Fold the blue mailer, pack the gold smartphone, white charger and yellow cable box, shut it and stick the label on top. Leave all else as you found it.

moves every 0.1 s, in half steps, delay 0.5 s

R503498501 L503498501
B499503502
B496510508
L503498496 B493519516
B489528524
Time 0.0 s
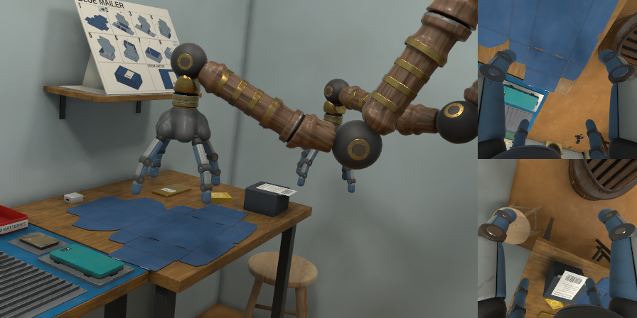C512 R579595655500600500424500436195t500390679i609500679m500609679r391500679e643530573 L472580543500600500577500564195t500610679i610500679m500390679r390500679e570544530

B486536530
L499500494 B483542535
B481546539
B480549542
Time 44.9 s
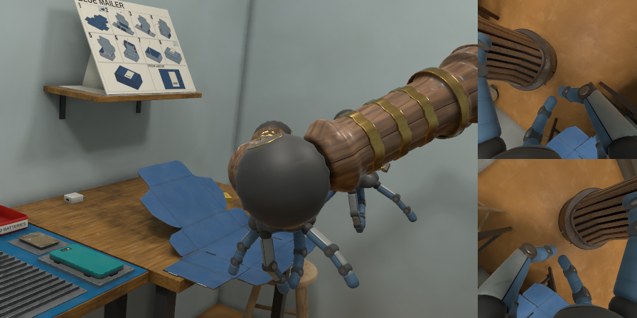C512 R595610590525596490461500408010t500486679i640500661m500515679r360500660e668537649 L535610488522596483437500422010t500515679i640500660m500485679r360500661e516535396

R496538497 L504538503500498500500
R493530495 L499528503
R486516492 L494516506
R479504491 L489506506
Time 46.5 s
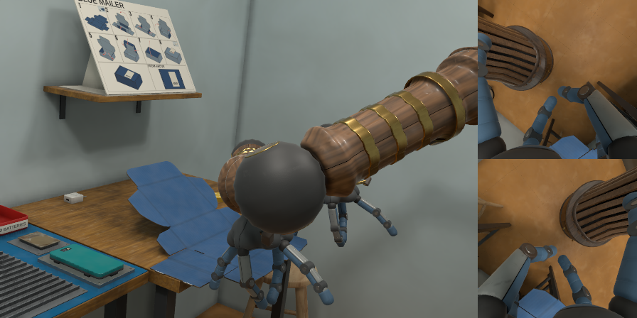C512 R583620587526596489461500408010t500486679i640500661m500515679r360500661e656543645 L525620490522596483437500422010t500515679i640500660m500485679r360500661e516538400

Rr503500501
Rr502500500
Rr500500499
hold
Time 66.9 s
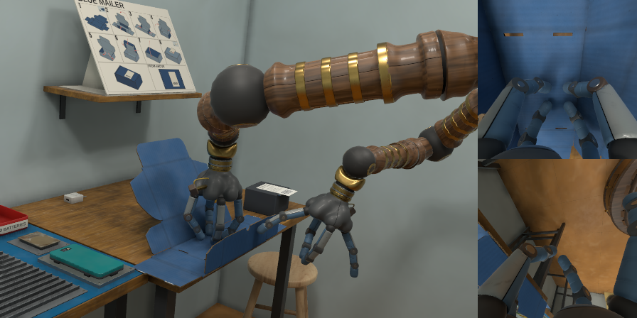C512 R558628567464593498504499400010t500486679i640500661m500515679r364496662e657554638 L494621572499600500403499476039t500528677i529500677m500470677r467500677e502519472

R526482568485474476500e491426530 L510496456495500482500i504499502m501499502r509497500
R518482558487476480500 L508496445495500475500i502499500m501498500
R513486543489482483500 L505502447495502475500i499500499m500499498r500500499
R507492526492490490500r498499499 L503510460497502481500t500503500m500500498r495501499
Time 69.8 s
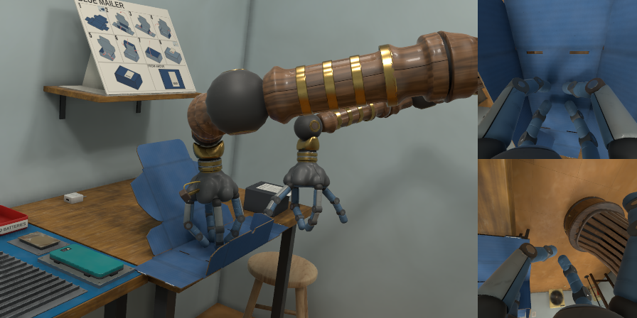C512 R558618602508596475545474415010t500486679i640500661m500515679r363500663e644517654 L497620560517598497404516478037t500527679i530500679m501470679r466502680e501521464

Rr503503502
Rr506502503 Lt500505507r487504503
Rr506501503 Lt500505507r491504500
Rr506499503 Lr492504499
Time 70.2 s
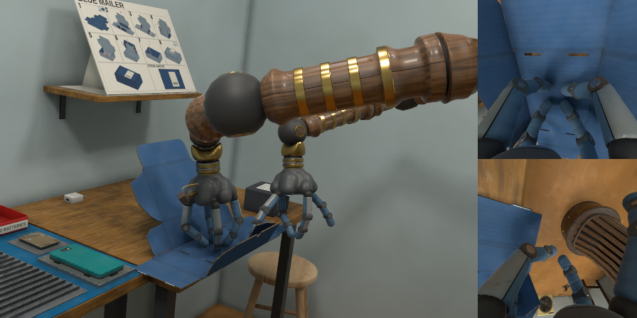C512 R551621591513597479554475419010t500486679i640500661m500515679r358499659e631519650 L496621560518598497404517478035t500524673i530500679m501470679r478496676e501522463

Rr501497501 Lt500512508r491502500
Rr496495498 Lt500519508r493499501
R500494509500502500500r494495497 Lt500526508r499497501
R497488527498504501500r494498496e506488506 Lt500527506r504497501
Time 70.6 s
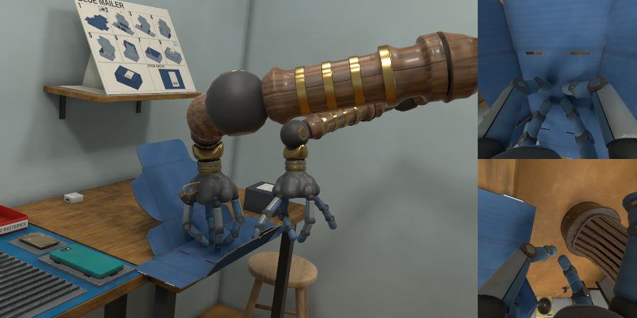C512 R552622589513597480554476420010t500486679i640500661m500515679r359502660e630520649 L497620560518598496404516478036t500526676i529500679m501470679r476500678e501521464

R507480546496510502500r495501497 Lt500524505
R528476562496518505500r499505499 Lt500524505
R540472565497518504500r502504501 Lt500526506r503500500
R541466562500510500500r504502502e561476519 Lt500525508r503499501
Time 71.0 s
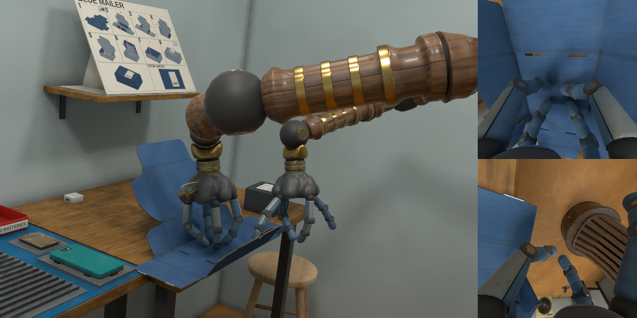C512 R552622589513597480554476420010t500486679i640500661m500515679r363499662e630520649 L496620560517598496404516478033t500522678i529500679m501470679r466503678e501521464

R525462562503498496500e528462514 Lt500523509r503499502
R507456567506490494500 Lt500515508r501498502
R497454568507486492500 Lt500509508r499498502
R491456567505486493500 Lt500507507r496499501
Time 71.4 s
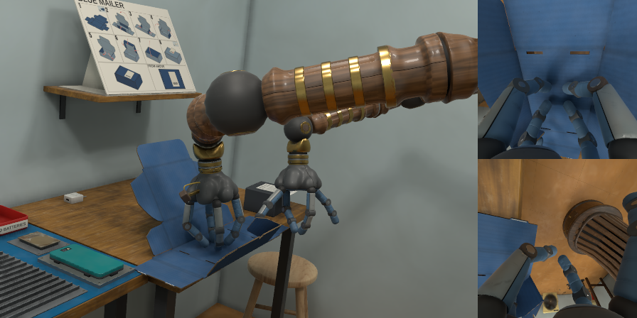C512 R555618599509597477548475416010t500486679i640500661m500515679r356498658e640517653 L497620560518598496404517478038t500528676i529500679m501470679r470500678e501521464

R471462555501498497500
R446472539495512503500e468492495 Lt500506502r496505499
R425480525490522508500 Lt500511502r494508498
R413484516488528511500 Lt500515502r493510498
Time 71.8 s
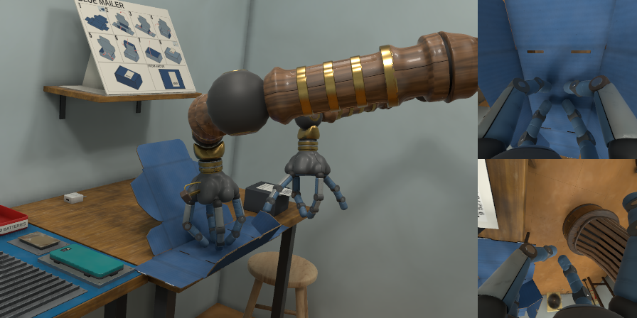C512 R561610614510597478547476415010t500486679i640500661m500515679r361500661e649510657 L497620560518598497404517478040t500529677i529500679m501470679r473500679e501521464

R411488513486532512500 Lt500519505r493509500
R412488514484532513500e467528486 Lt500523508r493506504
R415490515485532515500e467526486 Lt500522510r500500503
R416490517485532515500e469528485
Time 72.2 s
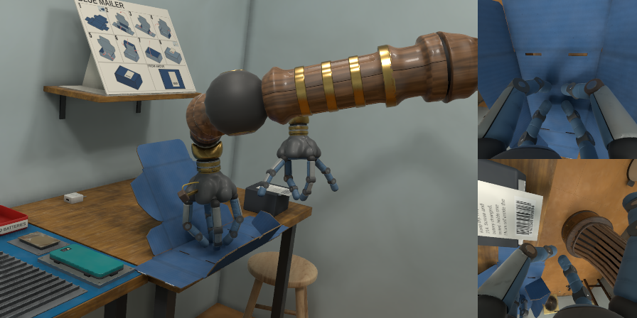C512 R554602626512597478548475416010t500486679i640500661m500515679r361500661e645504657 L496620560517598496404516478034t500524677i529500679m501470679r472498679e501521463

R419492519485534515500 Lt500501505r502489502
R421494518485534515500 Lt500501505r503487502
R426496518485534515500 Lt500502506r503487501
R430496518485532515500e475530484 Lt500509507r500489502
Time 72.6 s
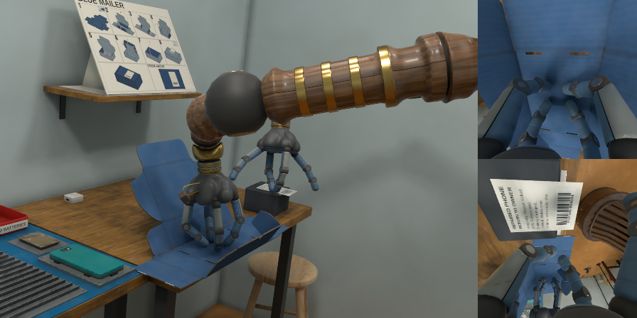C512 R535599630498594466530468410010t500486679i640500661m500515679r361500661e638510654 L497621560518598496404517478038t500528674i529500679m501470679r469506676e501522464

R434496518485532515500e478526485 Lt500517508r497495502
R435498520485534515500e480528484 Lt500525508r497504501
R439502518484534513500 Lt500525506r498509499
R439502518486534512500 Lt500522504r499508499
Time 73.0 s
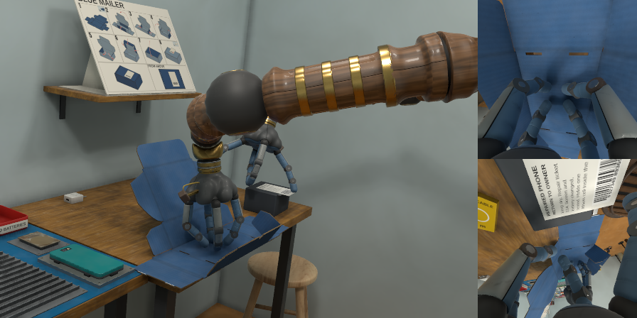C512 R516597634480588458511459409010t500486679i640500661m500515679r361500661e633516651 L496620560517598496404516478034t500523676i529500679m501470679r472499678e501521463

R442504516487534514500 Lt500521503r499505499
R444506515485534515500 Lt500523505r499504500
R449514512486530512500 Lt500523507r499505500
R454524512490522510500e472528474 Lt500520509r498506501
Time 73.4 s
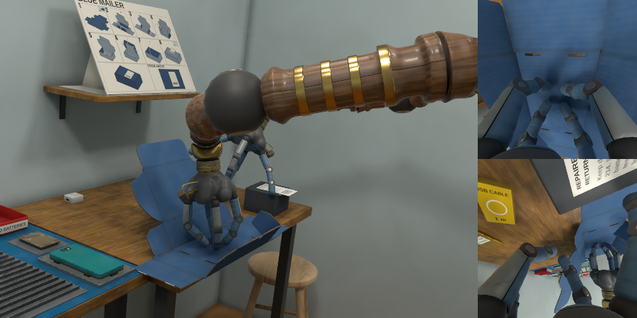C512 R500596639461580455494449414010t500486679i640500661m500515679r361500661e629522648 L496620560517598496404516478034t500523678i529500679m501470679r471491680e501521463

R457538510495514507500 Lt500512508r498506502
R461548508 Lt500505507r497504503
R462544489 Lt500503506r497500503
R462530464 Lt500504506r496499503
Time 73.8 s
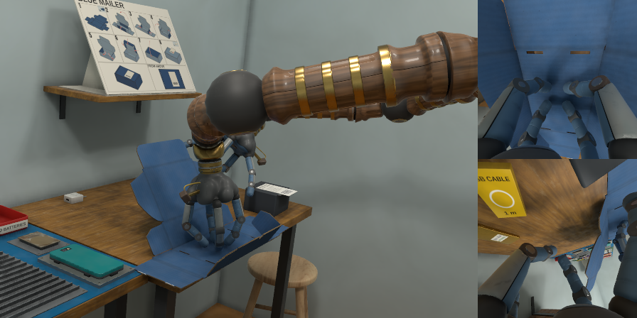C512 R487597643443571458479438424010t500486679i640500661m500515679r361500661e626529644 L497620560518598496404517478040t500530675i529500679m501470679r471499678e501521464

R473512446
R491496446502504499500e506498506
R515486464503512496500e533486527
R534482488505520493500
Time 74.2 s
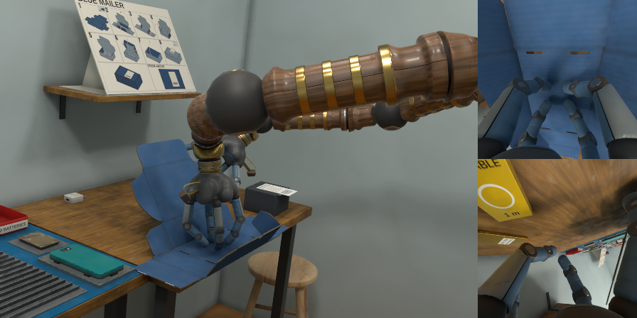C512 R477604646435565461475433430010t500486679i640500661m500515679r361500661e618535638 L497620560518598496404516478038t500527677i529500679m501470679r471502679e501521464

R546484500506526490500
R545488503505528488500i502500499e536434544
R541492500502530487500i503500498e514422538 Lt500510500r499502498
R539494497502530487500i503501498e512442525 Lt500514499r497503498
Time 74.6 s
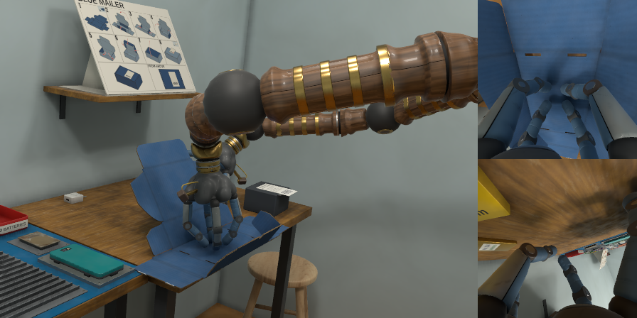C512 R471608637435566462473433430010t500486679i640500661m500515679r361500661e614536635 L496620560517598497404516478033t500523678i529500679m501470679r471498680e501521463

R539496492502528487500e514480513 Lt500512498r495503498
R540496489501532486500e515500506 Lt500518502
R541496487503534485500i501502499e508502502 Lt500518506r496500503
R537496484503536485500i500502500e502504499 Lt500513509r502498502
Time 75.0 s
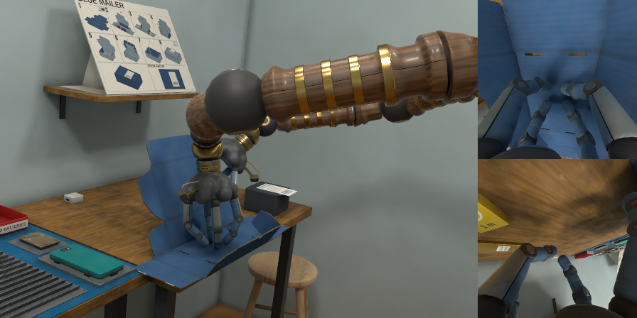C512 R479605637434571477456438434010t500486679i639500661m500515679r361500661e626526646 L496620560517598496404516478033t500523679i529500679m501470679r471499680e501521463

R534498483501536486500i499502500e495508496
R532502480500536488500i499501500e490510494 Lt500499505r500497502
R531502478500536488500 Lt500499506r499498503
R532504475500538488500i502499499 Lt500497505
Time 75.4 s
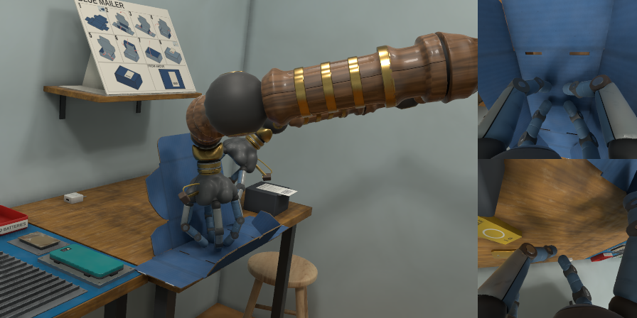C512 R488605637437578494437444446010t500486679i640500661m500515679r361500661e632518650 L497621560518598497404517478039t500529673i529500679m501470679r470502675e501522463

R529506475499538489500i505499497 Lt500500505r497501503
R528508473499538489500i506498496 Lt500508506r496504502
R527506474499538489500i506499496e465512483 Lt500517506r495506502
R526508472499538489500e462514480 Lt500524505r494507501
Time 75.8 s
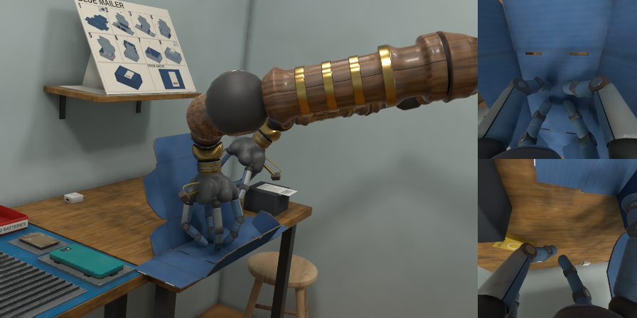C512 R497605634445583511420452464010t500486679i638501662m500515679r361500661e633519651 L496620560518598496404516478038t500527675i529500679m501470679r471500678e501521464

R525510470497536490500i503501498e461516478 Lt500519503r494506500
R520512471497536490500i499503501 Lt500519502r494503500
R514512472497536490500i495504503 L502520492
R506516469497534490500i495504503
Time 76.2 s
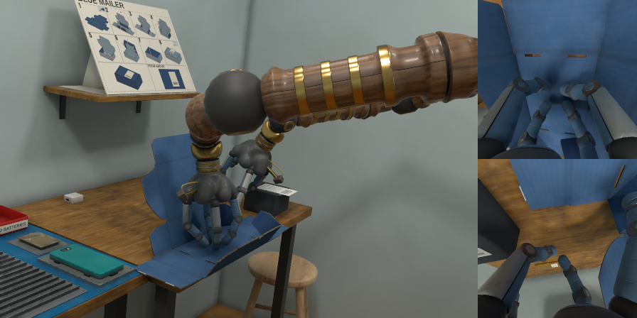C512 R504606630456587524410458488010t500486679i640499661m500515679r361500661e630523648 L495620560517598496404516477031t500521678i529500679m501470679r471498679e501521463

R496518472497530490500i495502502 Lt500501506r502490502
R488520479498522492500i495500502 Lt500494504r506487501
R483516486500514496500i498497501 Lt500491503r508487500
R490508494i503494498 Lt500498505r506490500
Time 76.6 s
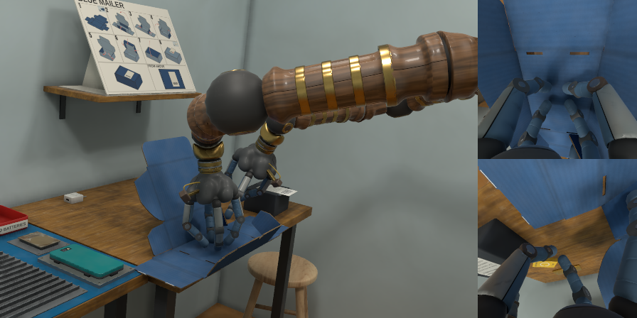C512 R510608625469589533408463514010t500486679i643499658m500515679r361500661e624525645 L497620560517598496404516478038t500528676i529500679m501470679r470505678e501521464

R499502498i506494497 Lt500510507r500499502
Ri506496497 Lt500525509r493508504
Ri506500496 Lt500524507r493510501
Ri505504497 Lt500521504r491512500
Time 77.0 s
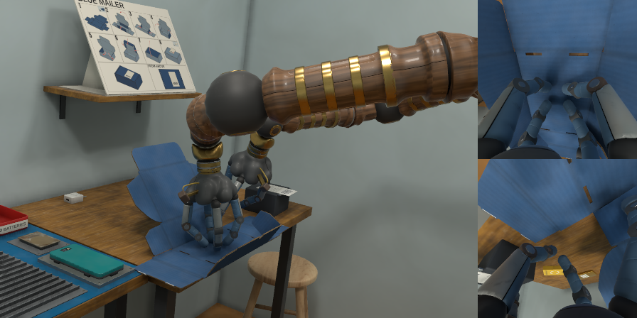C512 R509611620482592536411469534010t500486679i636503663m500515679r361500661e615530639 L496620560517598497404516477034t500524676i529500679m501470679r472498678e501521463

Ri502508499 Lt500519503r492513499
Ri498510501 Lt500520503r491512499
R506492503501494502500i496509502 Lt500525506r489510501
R515484510502488504500i496505502e522486520 Lt500527509r488505504
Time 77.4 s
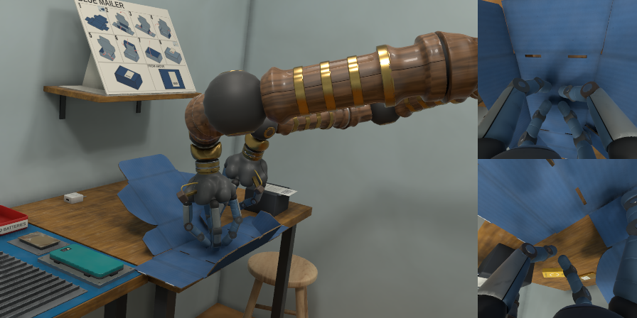C512 R508613619483592536412470537010t500486679i640496660m500515679r361500661e613531637 L496620560518598496404516477029t500519677i529500679m501470679r476493679e501521463

R514480522502478504500i495497503e534478529 L498514492499498498500t500522510r494497504
R506482527503470505500i494489503e539480529
R493486529502466508500i497489501e540482526
R483488528502464508500i502496499
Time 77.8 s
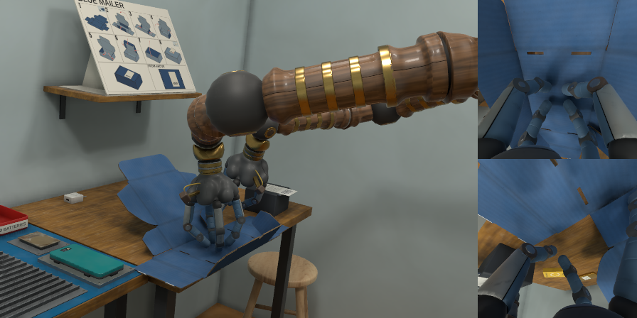C512 R508613619483592536412470537010t500486679i644503658m500515679r361500661e613531637 L497621560518598496404517478036t500526674i529500679m501470679r472504676e501522464

R478488526502464508500i505501497 L498518492
R478490521502464508500
R477490520501464511500i502502499
R475490521501464511500e521484513
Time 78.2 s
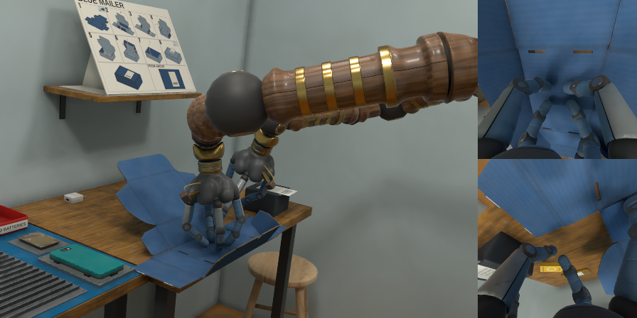C512 R510609623475590534408466521010t500486679i637503662m500515679r361500661e621527643 L497620560518598497404517477039t500529675i529500679m501470679r468507677e501522463

R472490520500464509500e513480511
R469488519500466509500e512482509
R478484521499470510500
R491480521498472508500
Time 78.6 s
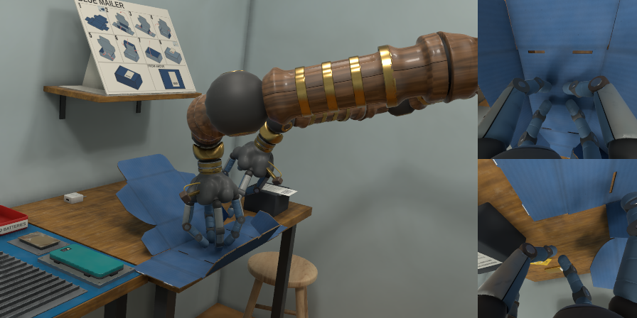C512 R505607629461588527408461495010t500486679i638499661m500515679r361500661e628523647 L497620560518598497404517477038t500528676i529500679m501470679r468506677e501521463

R515474524498480505500
R537468525495486503500
R537480509487484498500 Lt500502504r503491502
R529496491479480495500 Lt500501506r508487501
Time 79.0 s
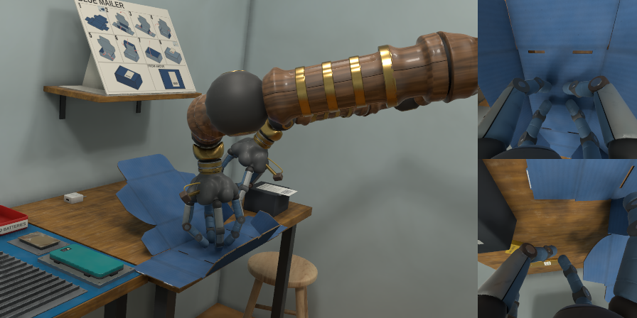C512 R499604634449585515416455470010t500486679i640500661m500515679r361500661e632519650 L497620560518598497404517477038t500528676i529500679m501470679r468506677e501521463

R520506478477476495500 Lt500501506r508487500
R519510472474472494500 Lt500507507r507488500
R520510466474472494500 Lt500516508r500499501
R524508464475474496500 Lt500525508r495506501
